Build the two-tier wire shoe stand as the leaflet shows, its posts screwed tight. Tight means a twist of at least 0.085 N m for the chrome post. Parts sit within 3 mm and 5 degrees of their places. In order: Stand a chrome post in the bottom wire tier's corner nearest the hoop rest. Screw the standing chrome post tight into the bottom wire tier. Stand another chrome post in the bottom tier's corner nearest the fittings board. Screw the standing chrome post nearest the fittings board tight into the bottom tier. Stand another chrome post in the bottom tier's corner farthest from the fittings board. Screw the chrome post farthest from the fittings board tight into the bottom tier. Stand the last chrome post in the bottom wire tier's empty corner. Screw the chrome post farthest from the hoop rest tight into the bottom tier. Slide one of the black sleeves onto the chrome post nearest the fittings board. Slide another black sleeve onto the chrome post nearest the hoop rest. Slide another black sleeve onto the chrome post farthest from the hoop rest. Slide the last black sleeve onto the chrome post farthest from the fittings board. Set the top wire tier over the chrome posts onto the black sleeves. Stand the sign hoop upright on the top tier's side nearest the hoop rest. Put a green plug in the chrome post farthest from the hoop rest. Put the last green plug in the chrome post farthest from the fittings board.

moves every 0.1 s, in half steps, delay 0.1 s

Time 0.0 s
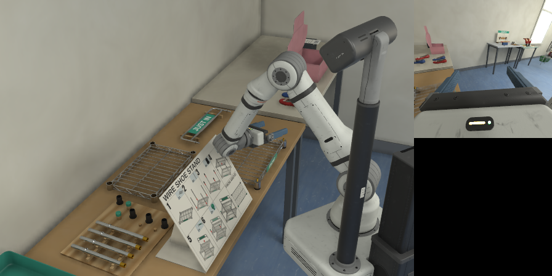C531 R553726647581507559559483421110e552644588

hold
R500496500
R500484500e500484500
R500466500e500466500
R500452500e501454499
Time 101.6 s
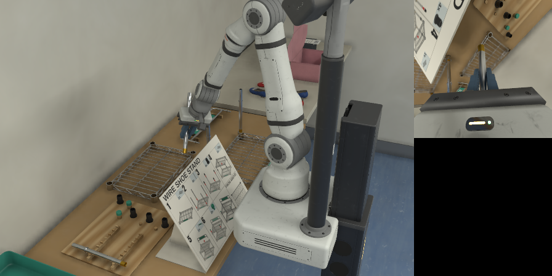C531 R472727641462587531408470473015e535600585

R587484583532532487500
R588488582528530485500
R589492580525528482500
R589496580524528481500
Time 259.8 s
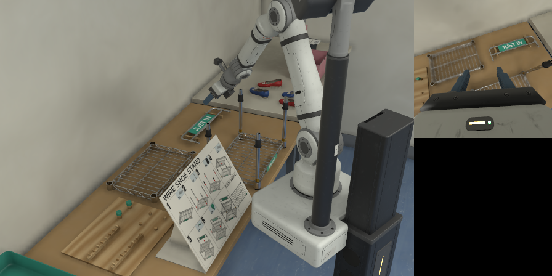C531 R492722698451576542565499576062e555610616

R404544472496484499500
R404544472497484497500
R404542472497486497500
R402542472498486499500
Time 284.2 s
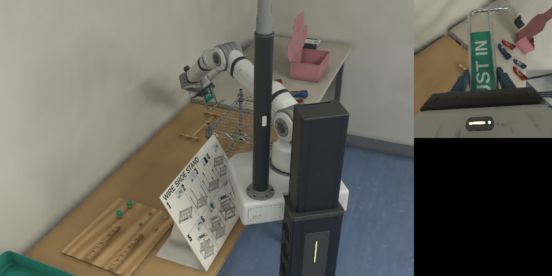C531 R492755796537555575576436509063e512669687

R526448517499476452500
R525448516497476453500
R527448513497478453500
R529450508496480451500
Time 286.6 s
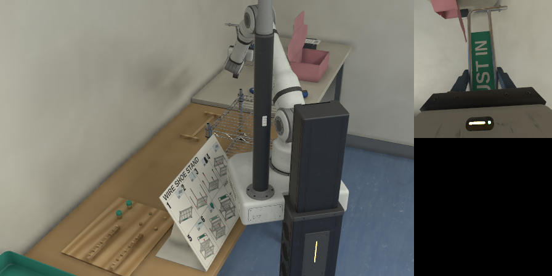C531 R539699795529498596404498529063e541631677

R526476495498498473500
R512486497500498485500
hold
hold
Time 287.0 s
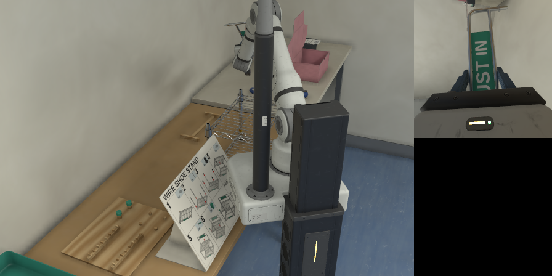C531 R544694794525494597405519526063e545628675

hold
R491498498 B497500499
B489500505
R497496497 B478500515
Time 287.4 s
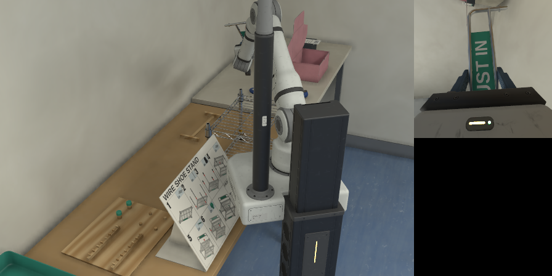C531 R544694793525494597405519526063e545628675

B467500527
R500496494500498500500 B458499541
R496496495 B450499550
B446499555
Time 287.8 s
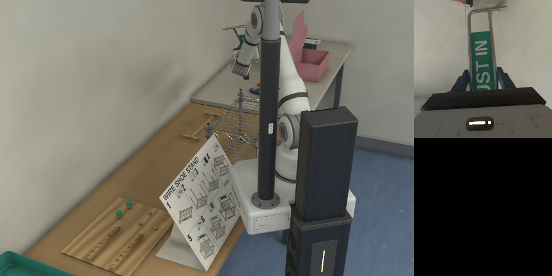C531 R539694780521494598404519522063e545628661

R500498498 B445499560
R498498498 B447499563
B452499562
B459500558
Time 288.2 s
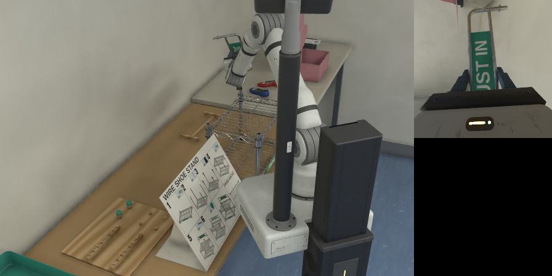C531 R526693753511494599403519512063e543628637

B469500553
B481500546
R500502502 B492500535
R500502504
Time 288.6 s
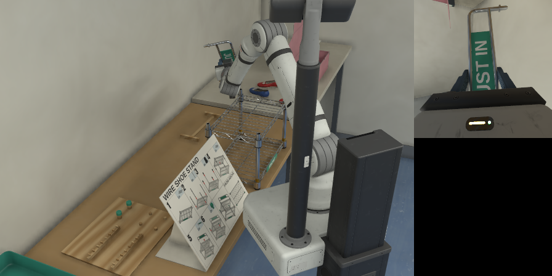C531 R514693735503494600402519504063e541628621

R504500504
R504498502
hold
hold
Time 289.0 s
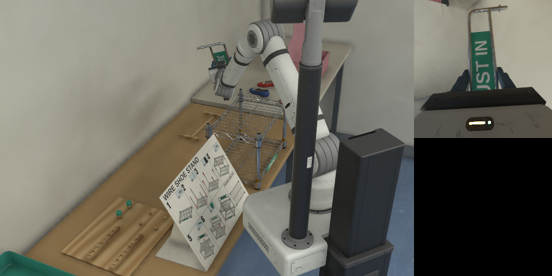C531 R508694734500494600402519501063e539628619

hold
hold
R502498492502498488500 B500500500
R501498484501494476500
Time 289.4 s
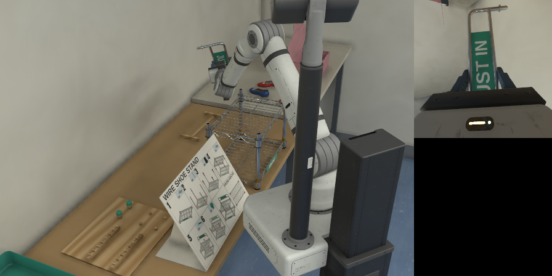C531 R508694733500494600402520501063e539628619

R503498478501490464500
R503496474502488456500
R503498470504488452500
R501500468506488452500
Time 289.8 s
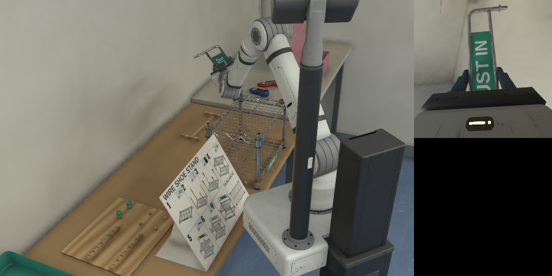C531 R509694729491494599412547494063e542625617

R501500468508486452500
R503502470508486452500
R503506474508486452500
R501510476508486452500
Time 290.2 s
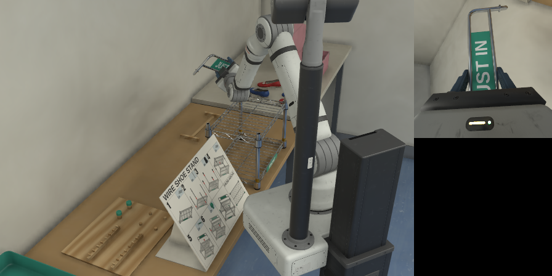C531 R509694722479494597435576490063e545622615

R499516480510486452500
R499520484512486452500
R499526486512486452500
R500534488512486454500
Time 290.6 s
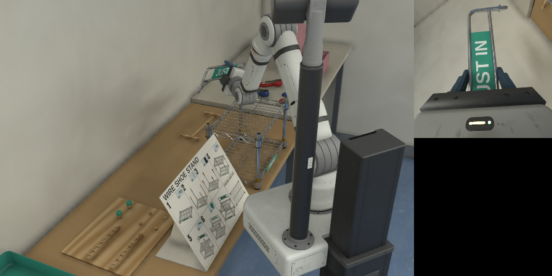C531 R509698718467496594468594492063e548621616

R498544490512486458500
R498556492511486464500
R500556496507492476500
R500548498504496490500
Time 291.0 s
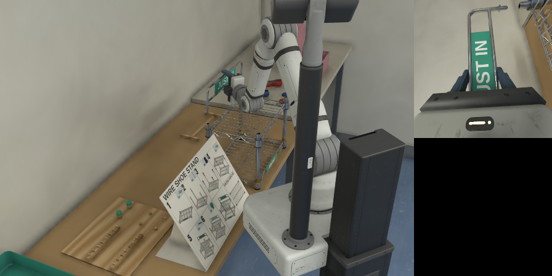C531 R509708716457500590497600499063e550625621

R500528498
R500508500500500500500
hold
R500496498
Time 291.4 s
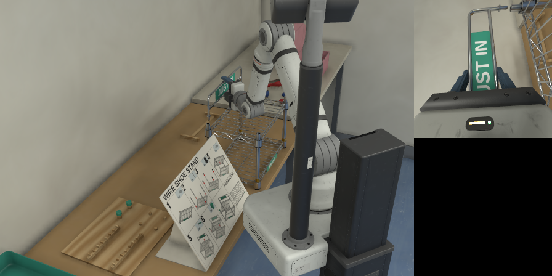C531 R509714716456500590500600500063e549629625

hold
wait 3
R500498498502496500500
R498498494502492500500
R500498494500490500500
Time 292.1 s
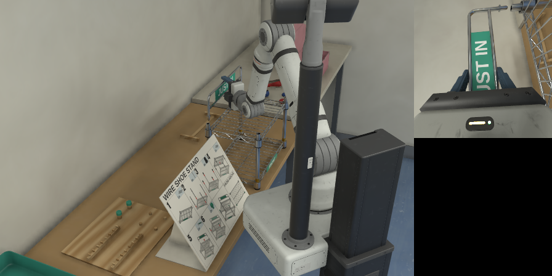C531 R508713716455500589500600500063e549629625

R500498494500492500500
R500498496500494500500
hold
hold
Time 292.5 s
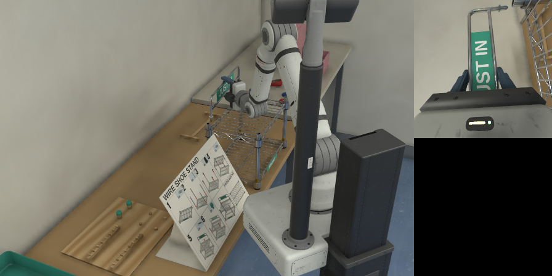C531 R508713715450500586500600500063e551629625

hold
hold
R500498500502504500500
R500498500502508500500
R500500498502508500500
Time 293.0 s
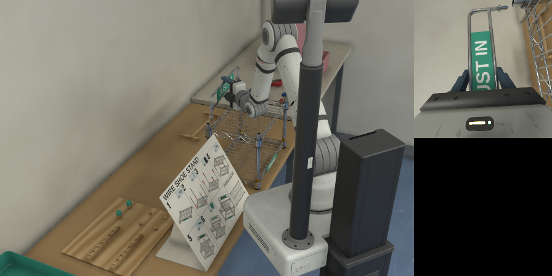C531 R508713715450500587500600500063e550629625

R502498498500506500500
R502498498
hold
hold
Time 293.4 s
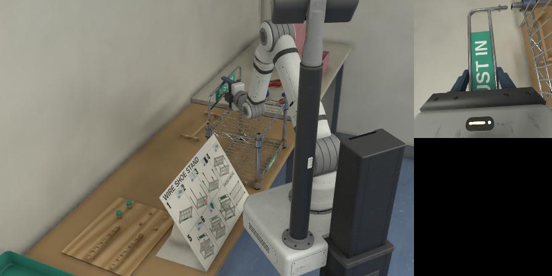C531 R508713715454500589500600500063e549629625

hold
hold
R500500500
R500502500
R500504500
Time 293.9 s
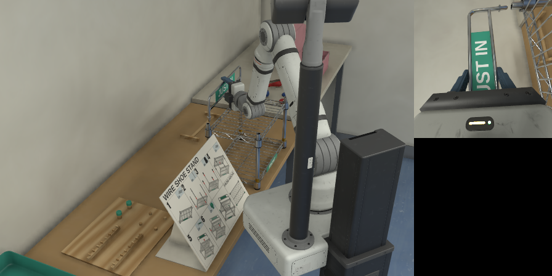C531 R508714715454500589500600500063e549629625

R500506498502502500500
R500506498
R500508498500500500500
R500510500
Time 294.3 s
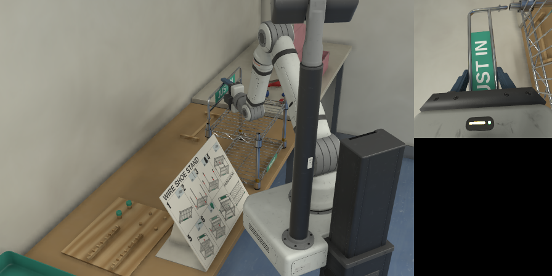C531 R508715715455499589500600501063e548630626

R502510500
R500510500
R500512498
R500498500502500500500
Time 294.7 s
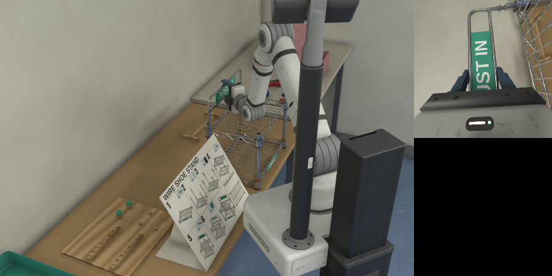C531 R508717715455501589498600499063e548631626

R498494498504500498500
hold
hold
hold
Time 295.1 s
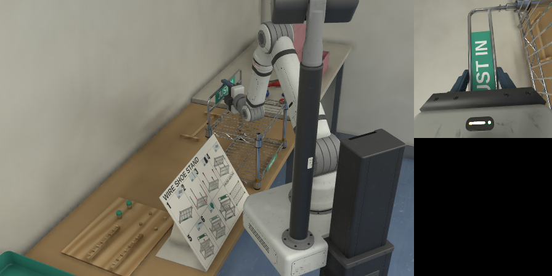C531 R508717715455500589499600500063e548631626

hold
R500498498502498498500
R500500498
R500504498502500498500
hold
R500502500
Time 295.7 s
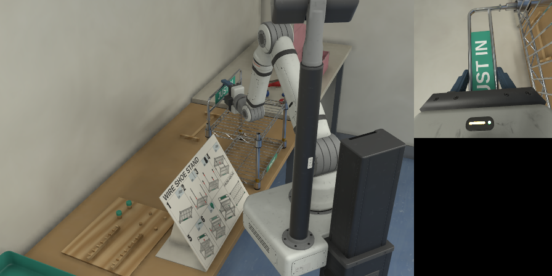C531 R508717715455500589499600500063e548631627

R502500500
R502502498
R502504498
R502504500
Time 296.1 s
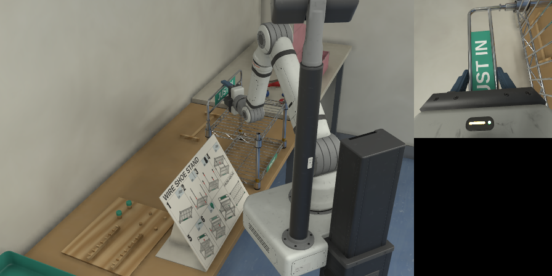C531 R508718715455499589500600501063e548632627

R502504500
R502504498
R502506498
R502506500
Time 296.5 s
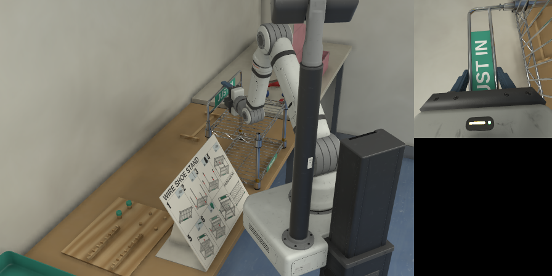C531 R508719715455499589500600501063e547633628

R502504500
R502504500
R502504498
R502504500
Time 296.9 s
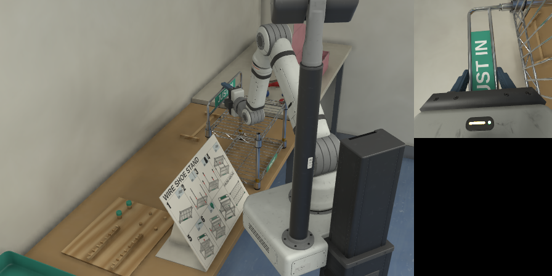C531 R508720715455499589500600501063e547634629

R502504500
R502504500
hold
R502506500
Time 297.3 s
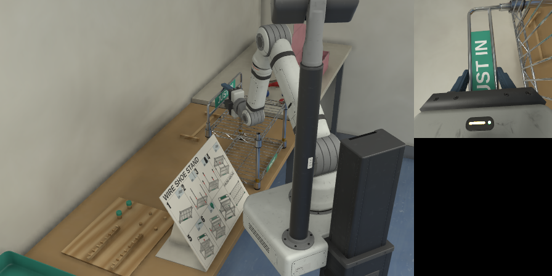C531 R508721715455499589499600501063e547635629

hold
hold
R502504500500500498500
R502504498
R500506498
R500506500
R500504502
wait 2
R502506502
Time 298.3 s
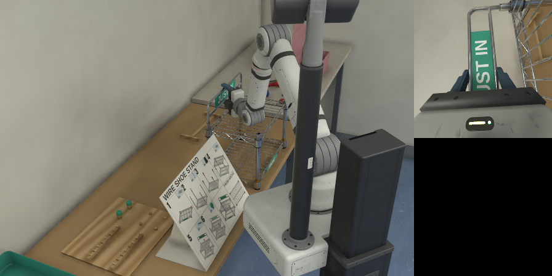C531 R508721715455499589499600501063e547635629

R504506502
R504504502
R504504500
R506506500
hold
R504504498
R502506496
hold
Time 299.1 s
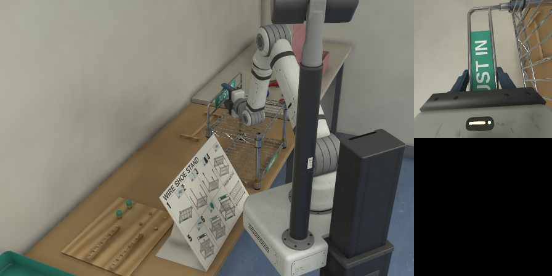C531 R508721715455498589499600501063e547635629

hold
R500504496
R498506496
R496506498
hold
R496504498
